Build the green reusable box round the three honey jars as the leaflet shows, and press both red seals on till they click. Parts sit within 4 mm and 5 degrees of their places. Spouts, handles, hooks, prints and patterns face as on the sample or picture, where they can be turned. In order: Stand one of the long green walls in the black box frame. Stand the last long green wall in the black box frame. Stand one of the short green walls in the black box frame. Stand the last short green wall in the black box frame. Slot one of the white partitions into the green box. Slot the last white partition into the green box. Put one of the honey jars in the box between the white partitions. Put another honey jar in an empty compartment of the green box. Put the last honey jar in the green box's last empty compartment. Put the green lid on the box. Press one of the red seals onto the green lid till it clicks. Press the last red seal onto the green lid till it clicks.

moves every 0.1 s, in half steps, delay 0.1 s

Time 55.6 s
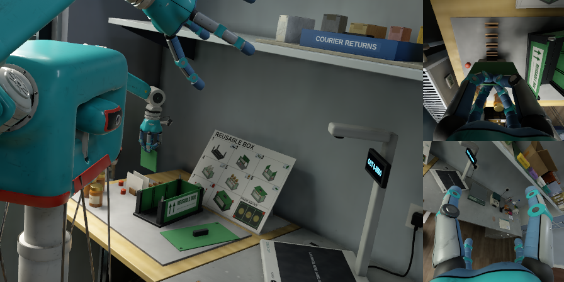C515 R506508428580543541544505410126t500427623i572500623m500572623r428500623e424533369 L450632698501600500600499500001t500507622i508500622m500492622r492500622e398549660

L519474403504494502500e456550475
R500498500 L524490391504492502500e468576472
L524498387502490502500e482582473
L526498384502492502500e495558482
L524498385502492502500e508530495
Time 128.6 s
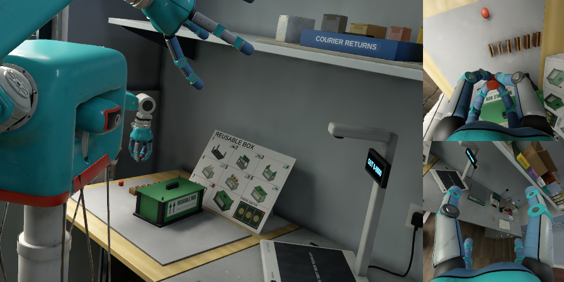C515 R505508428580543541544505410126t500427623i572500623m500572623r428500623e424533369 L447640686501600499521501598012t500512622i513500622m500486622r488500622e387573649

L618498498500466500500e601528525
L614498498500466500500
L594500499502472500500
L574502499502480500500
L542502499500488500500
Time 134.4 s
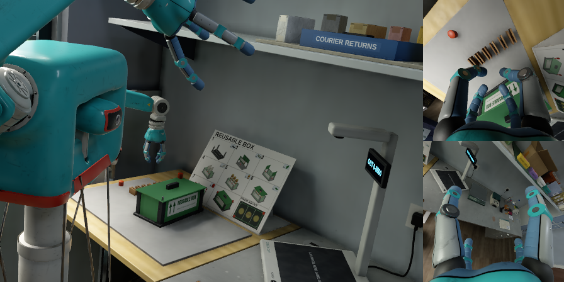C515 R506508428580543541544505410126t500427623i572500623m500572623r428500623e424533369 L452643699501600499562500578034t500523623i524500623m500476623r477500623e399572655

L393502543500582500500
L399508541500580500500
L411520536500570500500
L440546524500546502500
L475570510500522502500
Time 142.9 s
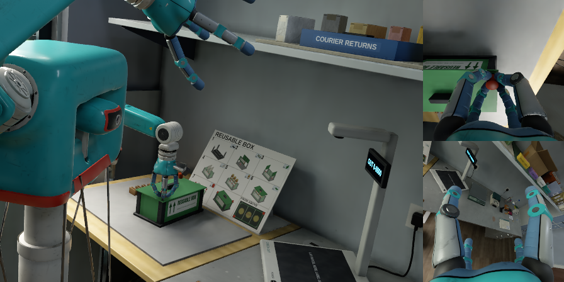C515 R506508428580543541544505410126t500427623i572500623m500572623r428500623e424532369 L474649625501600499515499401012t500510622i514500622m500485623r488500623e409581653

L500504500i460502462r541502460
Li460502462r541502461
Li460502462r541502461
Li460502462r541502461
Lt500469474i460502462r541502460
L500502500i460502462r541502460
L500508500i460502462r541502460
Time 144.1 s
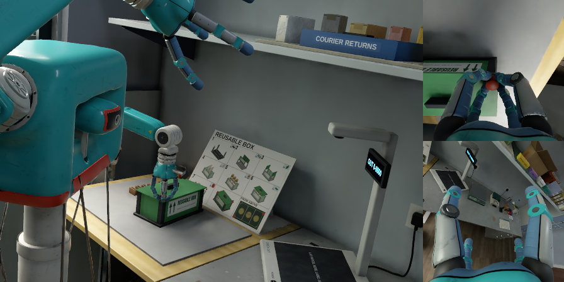C515 R505508427580543541544505410126t500427623i572500623m500572623r428500623e424532369 L474652624501600500515499401012t500510622i513500622m500485623r488500623e409583653

L500528502
L500532502
L502500502
L500500502
hold
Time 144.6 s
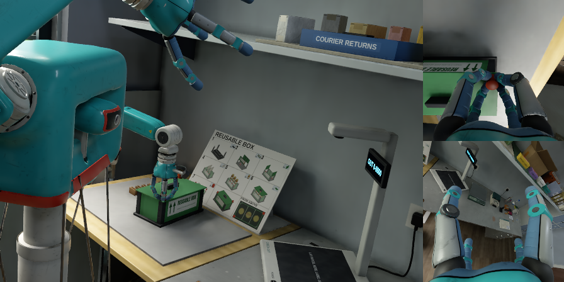C515 R506508428580543541544505410126t500427623i572500623m500572623r428500623e424533369 L474652625500600499515499401012t500510622i514500622m500485623r488500622e409582653

hold
hold
hold
L500504500
L498508500
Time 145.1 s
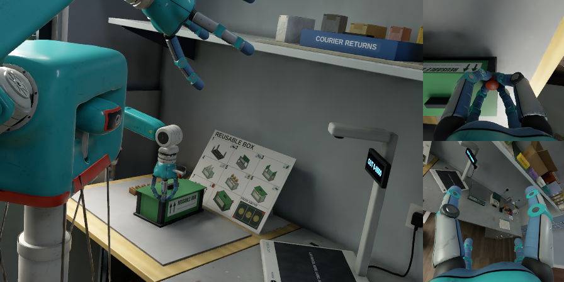C515 R506508428580543541544505410126t500427623i572500623m500572623r428500623e424532369 L474652624501600499515499401012t500510622i514500622m500485623r488500622e409582653

L498512500
L498514500
L498518500
L498520500
L498524500
hold
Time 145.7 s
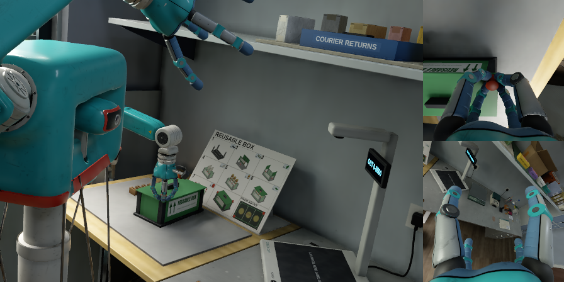C515 R505508427580543541544505410126t500427623i572500623m500572623r428500623e424532369 L474652624501600500515500401012t500510622i514500622m500485623r488500622e409583653

L498526502
L498528502
L498530502
L498532502
L498534502
L504502504500500500500
hold
L504504502
hold
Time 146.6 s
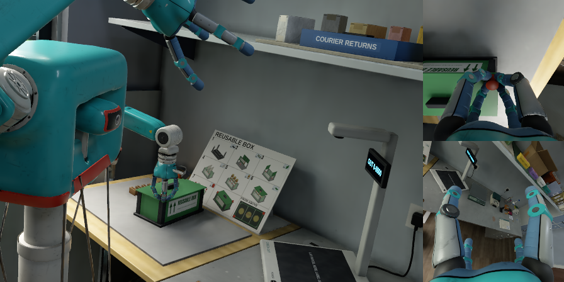C515 R506508428580543541544505410126t500427623i572500623m500572623r428500623e424533369 L475652625501600500515500401012t500510622i513500622m500485623r488500622e410582653

hold
hold
hold
L502500502
L502498502
L502496502
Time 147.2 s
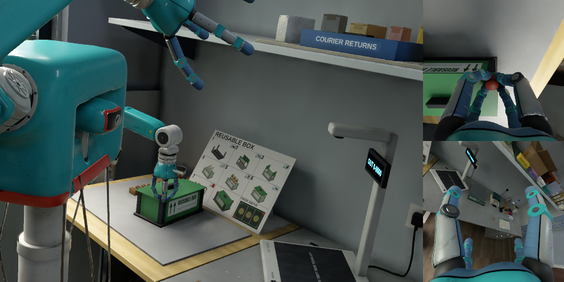C515 R505508428580543541544505410126t500427623i572500623m500572623r428500623e424532369 L475652624501600500515500401012t500510622i513500622m500485623r488500622e410582653

L502494502
hold
hold
hold
L502494502
hold
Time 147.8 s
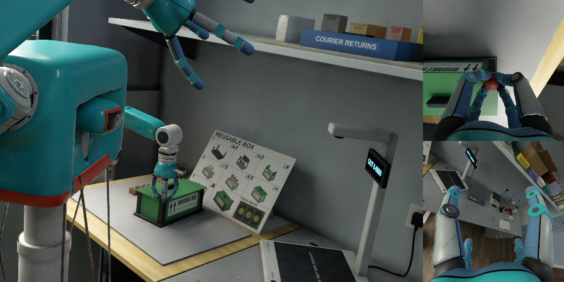C515 R506508428580543541544505410126t500427623i572500623m500572623r428500623e424532369 L475651624501600500515500401012t500510622i513500622m500485623r488500622e410582653

L502494502
hold
hold
hold
L500484502
L498472500
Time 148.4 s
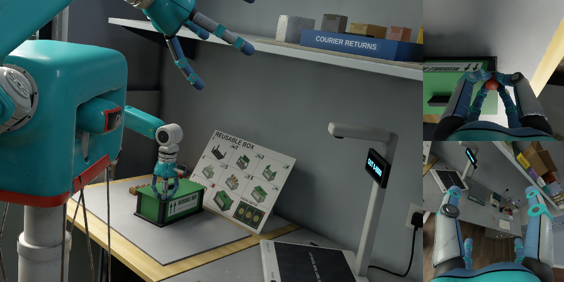C515 R506508428580543541544505410126t500427623i572500623m500572623r428500623e424532369 L475650625501600500515500401012t500510622i514500622m500485623r488500622e410582654

L498466500
L498468500
L498478500
L498490500
hold
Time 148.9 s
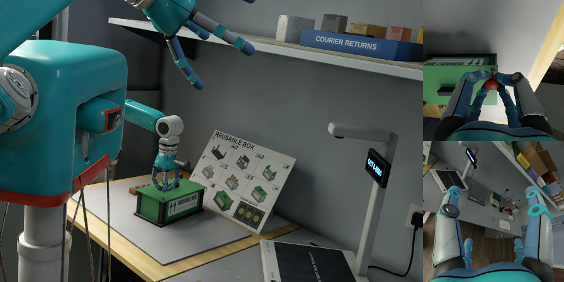C515 R506508428580543541544505410126t500427623i572500623m500572623r428500623e424532369 L475643625501600500515500401012t500510622i514500622m500485623r488500622e409578655

L500496500
hold
hold
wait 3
L498510498
L498520498
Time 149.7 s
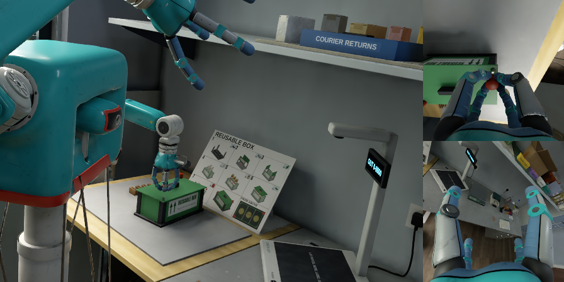C515 R506508428580543541544505410126t500427623i572500623m500572623r428500623e424532369 L475643625501600500515500401012t500510622i514500622m500485623r488500622e409577656

L500522498
L500518500
L500514500
L500512500
L500512500e497514492
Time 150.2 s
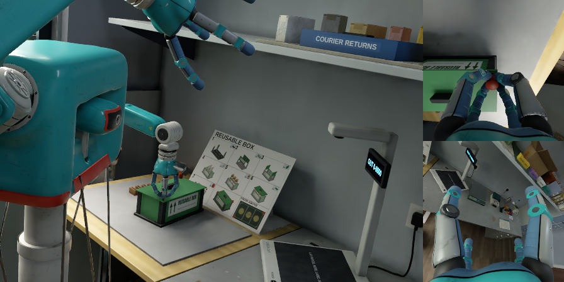C515 R506508428580543541544505410126t500427623i572500623m500572623r428500623e424532369 L475649624501600500515500401012t500510622i514500622m500485623r488500622e410580654

L498510500
L498506500
hold
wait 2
Lt500483489i475500483m500526483r525500483
L500494500t500501500i499500500m500501500r501500500
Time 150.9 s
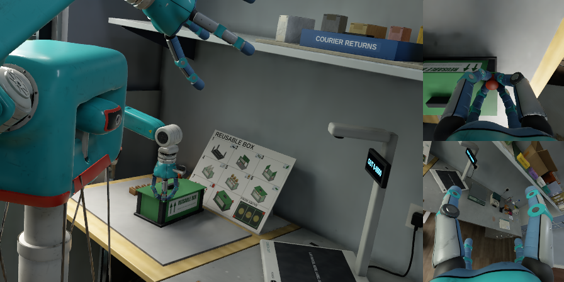C515 R506508428580543541544505410126t500427623i572500623m500572623r428500623e424532369 L475651624501600500515500401012t500510622i514500622m500485623r488500622e409582653

Lt500502500i501500500m500499500r499500500
L498492500t500502500i502500500m500498500r498500500
L498484500t500503499i503500499m500497499r497500499
L500476502t500507499i506500499m500494499r493500499
L500472502t500507500i507500500r493500500
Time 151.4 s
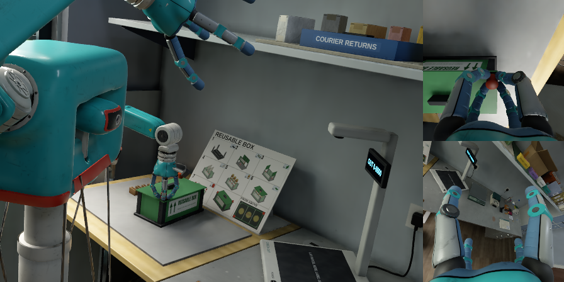C515 R506508428580543541544505410126t500427623i572500623m500572623r428500623e424532369 L475650624501600500515500401019t500514623i517500623m500482623r485500623e409581654

L500474502t500497501i497500501m500504500r504500501
L500484502t500497501i497500501m500504501r503500501
Lt500496500m500504500r505500500
L500500500t500495500i494500500m500505500r506500499
Lm500506500r506500500
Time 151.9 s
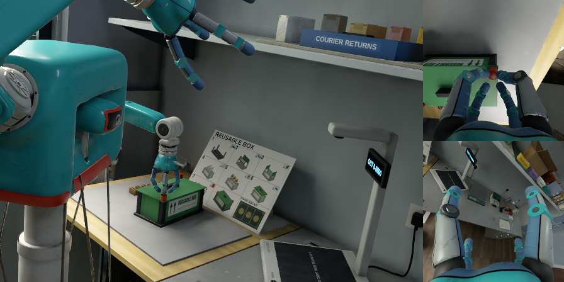C515 R506508428580543541544505410126t500427623i572500623m500572623r428500623e424532369 L475645625501600500515500401020t500515623i518500623m500482623r484500624e409579655

L500500500t500496500i494500500r505500500
L500500500t500495500i494500500m500506500r505500500
Lt500495500i494500500m500506500r506500500
Lt500495500i494500499m500506499r506500499
Lt500495500i493500499m500506499r506500499
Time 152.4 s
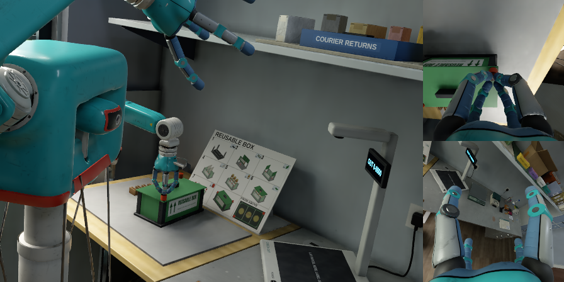C515 R506508428580543541544505410126t500427623i572500623m500572623r428500623e424532369 L475645625501600500515500401006t500508623i511500624m500489624r491500624e409579655

Lt500495499i493500499m500506499r505500499
Lt500497499i497500499m500503499r504500498
L500502500t500494496i492500495m500508496r509500495
L500508500t500493497i492500495r510500495
L498510500i492500496
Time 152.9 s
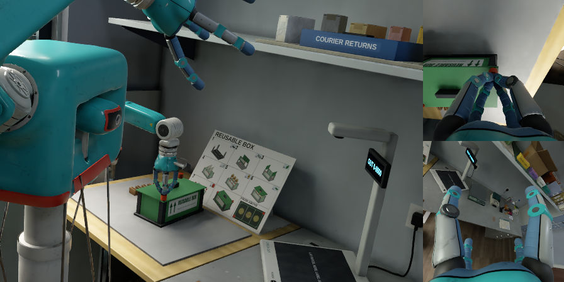C515 R506508428580543541544505410126t500427623i572500623m500572623r428500623e424532369 L475646625501600500515500401001t500507624i508500624m500492624r493500624e409579655

L498512502t500494497
L498516502r508500496
L498522502
L498526502t500495497
L498528500r507500497
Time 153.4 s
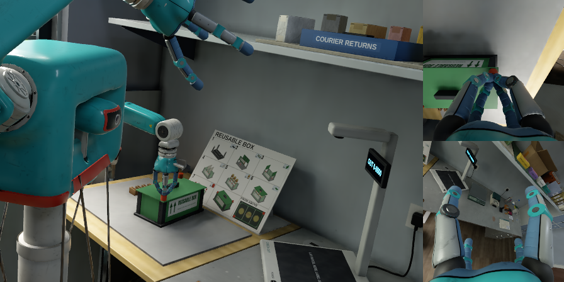C515 R505508427580543541544505410126t500427623i572500623m500572623r428500623e424532369 L475647625502600500514500401000t500506624i507500624m500493624r494500624e409579655

L498534500
L502500502500500500500i493500497m500506497
L500500502498500502500
Lt500495497
hold
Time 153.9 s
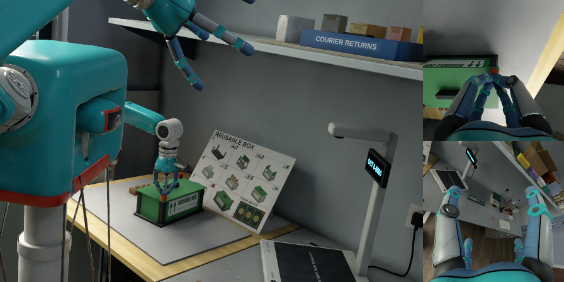C515 R506508428580543541544505410126t500427623i572500623m500572623r428500623e424533369 L475646625501600500514500401000t500507624i507500624m500493624r493500624e410579655

Lt500496497i493500496
Lr506500497
hold
L498496498
L498488498i494500497r506500497
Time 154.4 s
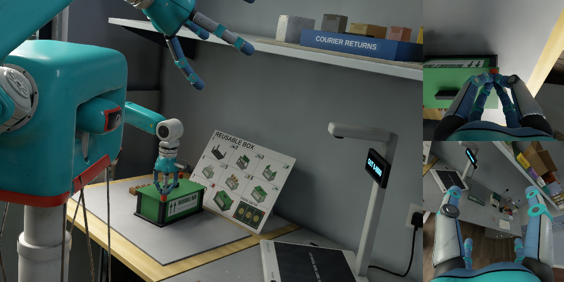C515 R506508428580543541544505410126t500427623i572500623m500572623r428500623e424532369 L475646625502600500514500401001t500507623i507500624m500493624r494500624e410579655

L498468500m500506497
L498446500
L498432500
L500426500e501470512
L500432500t500502499i500500498m500500498r500500498
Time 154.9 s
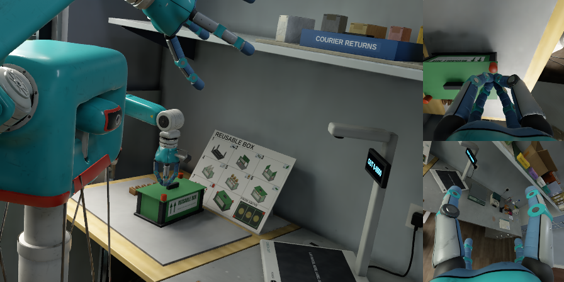C515 R506508428580543541544505410126t500427623i572500623m500572623r428500623e424532369 L475636625502600500514500401001t500507623i507500624m500493624r493500624e410573657

L498444500t500519501i517500501m500483501r482500501
L500466500t500533500i532500500m500468500r466500500
L500486502t500530500i533500500m500467500r465500500
L500496500t500520499r476500499
hold
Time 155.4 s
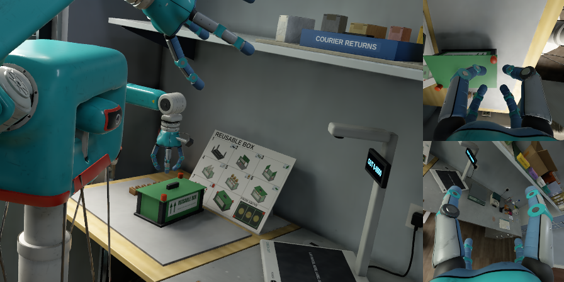C515 R506508428580543541544505410126t500427623i572500623m500572623r428500623e424532369 L475624625501600500514500401052t500535624i531500624m500469624r468500625e410569659

Lr496500499
Li501500500m500499500
hold
Lt500499500r501500500
hold
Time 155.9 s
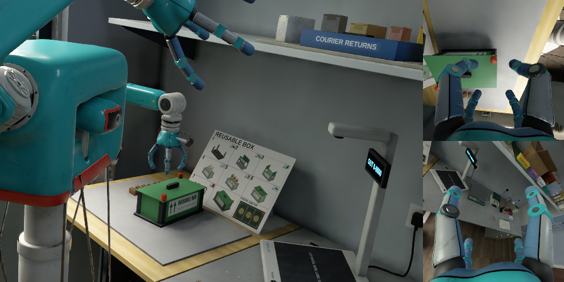C515 R506508428580543541544505410126t500427623i572500623m500572623r428500623e424532369 L475624625501600500514500401072t500543623i542500623m500458623r457500623e410569659

hold
hold
hold
hold
hold
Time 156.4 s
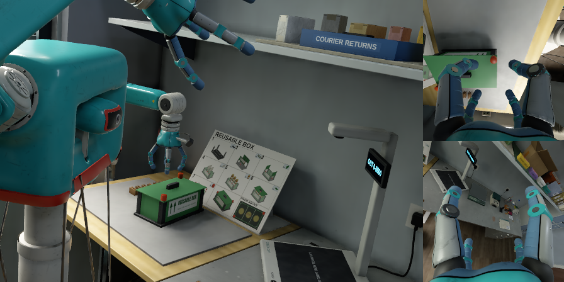C515 R506508428580543541544505410126t500427623i572500623m500572623r428500623e424532369 L475624625501600500514500401071t500542623i542500623m500458623r458500623e410569659

done
